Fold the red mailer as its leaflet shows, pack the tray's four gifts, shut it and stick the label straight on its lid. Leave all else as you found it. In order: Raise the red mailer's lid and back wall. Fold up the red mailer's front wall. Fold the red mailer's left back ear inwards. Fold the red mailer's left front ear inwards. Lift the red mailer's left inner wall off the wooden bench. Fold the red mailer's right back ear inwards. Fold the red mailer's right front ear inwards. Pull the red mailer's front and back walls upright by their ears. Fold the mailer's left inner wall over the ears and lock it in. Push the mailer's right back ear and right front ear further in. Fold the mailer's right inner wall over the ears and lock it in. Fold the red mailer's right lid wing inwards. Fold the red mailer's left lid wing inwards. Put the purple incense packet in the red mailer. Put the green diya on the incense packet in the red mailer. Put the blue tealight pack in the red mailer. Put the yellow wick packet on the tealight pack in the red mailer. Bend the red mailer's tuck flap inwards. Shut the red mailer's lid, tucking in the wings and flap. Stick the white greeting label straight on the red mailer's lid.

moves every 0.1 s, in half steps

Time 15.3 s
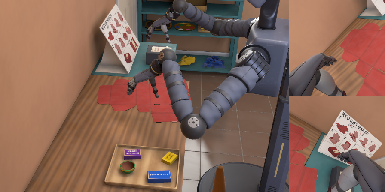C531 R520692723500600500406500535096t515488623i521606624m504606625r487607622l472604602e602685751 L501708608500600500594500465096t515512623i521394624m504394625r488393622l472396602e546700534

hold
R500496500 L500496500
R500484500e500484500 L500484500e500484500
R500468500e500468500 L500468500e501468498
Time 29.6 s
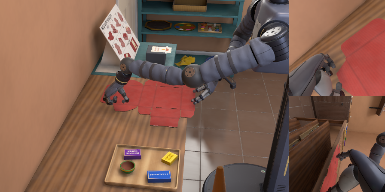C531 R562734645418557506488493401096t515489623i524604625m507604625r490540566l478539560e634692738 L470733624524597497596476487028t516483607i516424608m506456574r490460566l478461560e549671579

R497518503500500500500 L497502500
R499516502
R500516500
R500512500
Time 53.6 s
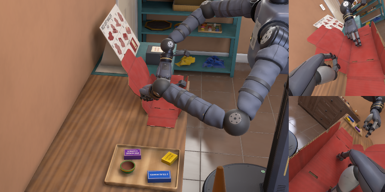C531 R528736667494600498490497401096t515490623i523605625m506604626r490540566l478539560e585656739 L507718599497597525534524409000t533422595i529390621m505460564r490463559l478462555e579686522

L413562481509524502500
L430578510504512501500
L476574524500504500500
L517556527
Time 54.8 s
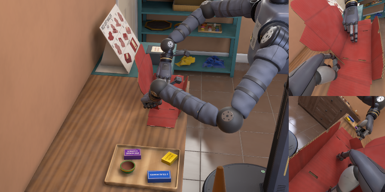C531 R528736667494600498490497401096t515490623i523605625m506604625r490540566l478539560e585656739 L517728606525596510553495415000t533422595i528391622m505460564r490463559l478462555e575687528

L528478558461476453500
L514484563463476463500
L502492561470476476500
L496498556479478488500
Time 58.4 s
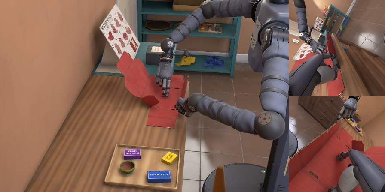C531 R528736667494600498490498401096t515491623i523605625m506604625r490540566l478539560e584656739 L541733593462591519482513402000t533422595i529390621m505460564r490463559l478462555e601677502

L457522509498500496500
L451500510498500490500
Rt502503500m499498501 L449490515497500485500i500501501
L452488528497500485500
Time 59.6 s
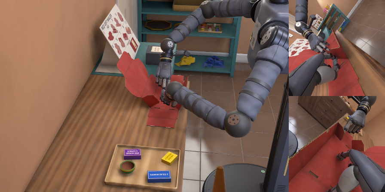C531 R528736667494600498490498401096t515490622i523605625m507605625r490540566l478539560e584656739 L529733614477596516483512402000t533422595i528392622m505460564r490463559l478462555e583690523

L526508521499500494500i501497499
Rm499496501 L526510513499500489500i501497499
L522510508499500489500
L515508504i501498499
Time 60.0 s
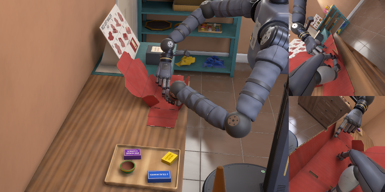C531 R528736667494600498490498401096t515490622i523605625m507605625r490540566l478539560e584656739 L535735618482597515484513402000t533422595i528389621m505460564r490463559l478462555e584691524

Rt502503501 L500500500
L479478488500500503500
L462452477499500507500i501500500
L470426461501500508500
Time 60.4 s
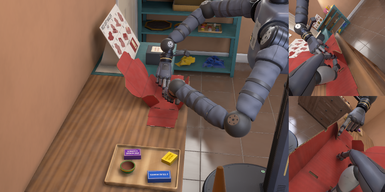C531 R528736667494600498490498401096t515490622i523605625m506604625r490540566l478539560e584656739 L532730615480597515484512402000t533422595i529388621m505460564r490463559l478462555e582689522

L481412447i501501500
L473432437492496491500i500501500
L457460435483494476500
Rt503503501 L446472433479492468500
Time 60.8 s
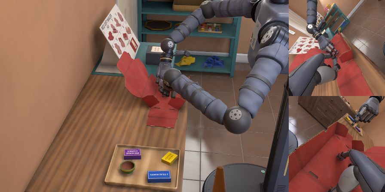C531 R528736667494600498490498401096t515490622i523605625m506604625r490540566l478539560e584656739 L526715602486599509487508401000t533422595i529390621m505460564r490463559l478462555e578680516

L448476437481492469500
L469486462488494480500
Rm499497502 L489496488
Rm499497502
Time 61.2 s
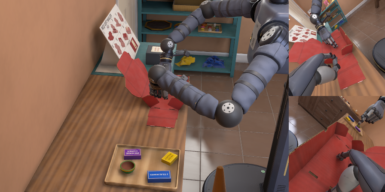C531 R528736667494600498490498401096t516490623i523605625m506604625r490540566l478539560e584656739 L520712592501600500492500400000t533422595i529390621m505460564r490463559l478462555e572675518

hold
hold
Rt503504501
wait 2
Lt500503504i499501501
Lt498520519i495502502m501499502
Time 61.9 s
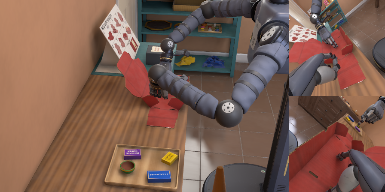C531 R528736667494600498490497401096t516490623i523605625m506604626r490540566l478539560e585656739 L520712593500600500492500400000t533422595i529390621m505460564r490463559l478462555e572675518

Lt491554531i490503502m501499505r500499501l501500501
Rm499497501 Lt488570526i489504502m501499507r500498505l501499503
Lt486565510i492503501r500499505
Lt489543498m500498505l501500502
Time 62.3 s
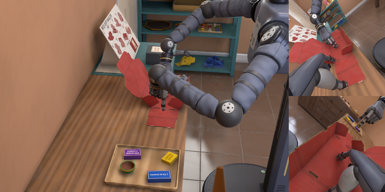C531 R528736667494600498490498401096t516490623i523605625m506604626r490540566l478539560e585656739 L520712593500600500492500400049t522490628i517393623m506459571r490461563l479462557e572675518

Lt493522495m500498504r500500502l500500502
Lr500499501
Rm499497500 Lm500499501r500499501
L497504503t500491501i500512502r500499501l500499501
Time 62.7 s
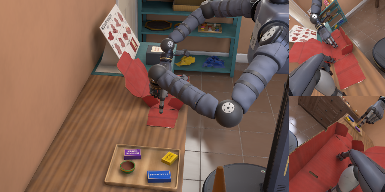C531 R528736667494600498490498401096t516490623i523605625m506604625r490540566l478539560e584656739 L520712593500600500492500400071t515511623i516394624m506457574r490461565l478462559e572675518

L498514509506504499500t500485501i499518498
L500524516508506499500t500483495i499516496
L500526516508506499500t500486489i500513486
L500526516510506498500t501487484i501512485
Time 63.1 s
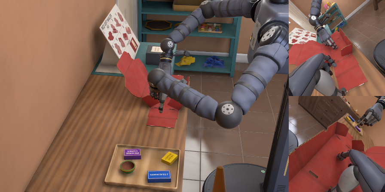C531 R528736667494600499490498401096t516490623i523605625m506605625r490540566l478539560e584656739 L520716595501600505489505401041t515492619i515416619m506456574r490460566l478461560e573678520

Rm499496502 L499524517511506499500t500494491i500504492
L499526514510506500500t500494493i500503496
L500526510508506499500t500496498i500502500m500500499l501500499
L499526504t500501500i500500499m500499500l501500500
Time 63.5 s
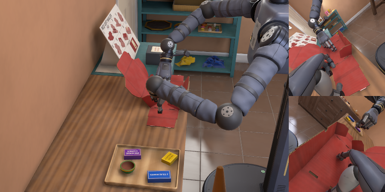C531 R528736667494600498490498401096t516490623i523605625m506604625r490540566l478539560e584656739 L520721598502599513484513402029t516483608i516423609m506456574r490460566l478461560e574681522

L495528496503502500500t500498500i500502499m500500499
L496528489t500490498i501509497m500500498r500499498l500500498
L496528489t500500499i500499500m500501500r500500501l500500501
L496528489t500502499i500498500m500500501r500500501l500500501
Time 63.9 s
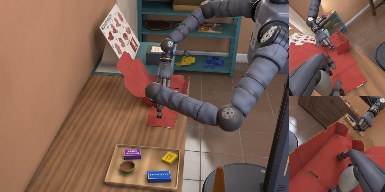C531 R528736667494600498490498401096t516490623i523605625m506604625r490540566l478539560e584656739 L520727597502599514483514402021t516478607i517428607m506456573r490460565l479461559e575683523

L497528487l500500501
Rt503503500 L496526486
L494526488
L496524492e501498498
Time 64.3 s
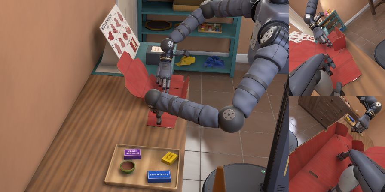C531 R528736667494600498490498401096t516491622i523605625m506605625r490540566l478539560e584656739 L519733594502599514483514402028t516483607i516424608m506456574r490460566l479461560e576684523

Rt503503501 L498514496
hold
hold
hold
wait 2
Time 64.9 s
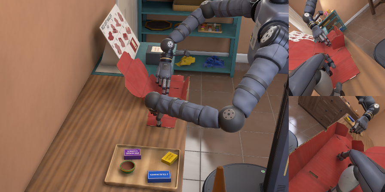C531 R528736667494600498490498401096t516490622i523605625m506604625r490540566l478539560e584656739 L519734593502599514483514402028t516483607i516424608m506456574r490460566l479461560e576684522

hold
hold
L497518500
L497532500
L499530504
